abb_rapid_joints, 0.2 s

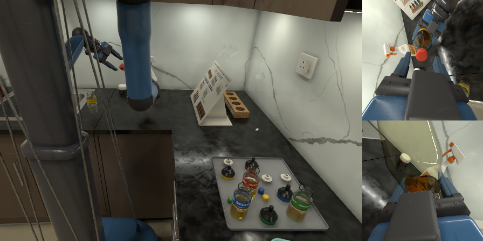R joints 1 -2 85 81 -26 -134, 619 -131 161, 90 41 -17, 39 -55 74, 77. L joints -16 8 119 28 -86 -100, 527 -21 291, 42 -61 -67, -65 31 -70, 60. Torso joints 830. Base. Camera -675 -368 616, 88 -1 -48, 1 -100 5
T_ROB_R: MoveAbsJ [1.1,-1.6,85.2,81.4,-25.5,-133.6], vmax, fine, tool0;
T_ROB_R: g_MoveTo 77.5;
T_ROB_L: MoveAbsJ [-15.9,8.2,118.5,28.1,-86.5,-100.0], vmax, fine, tool0;
T_ROB_L: g_MoveTo 60.4;
Set_torso [830.2];
Set_base [0.0,0.0,0.0];

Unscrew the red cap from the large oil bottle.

T_ROB_R: MoveAbsJ [1.1,-1.7,85.4,81.4,-25.5,-133.8], vmax, fine, tool0;
T_ROB_R: g_MoveTo 73.0;
T_ROB_L: MoveAbsJ [-15.9,8.2,118.6,28.1,-86.5,-100.0], vmax, fine, tool0;
Set_base [0.0,-0.1,0.0];
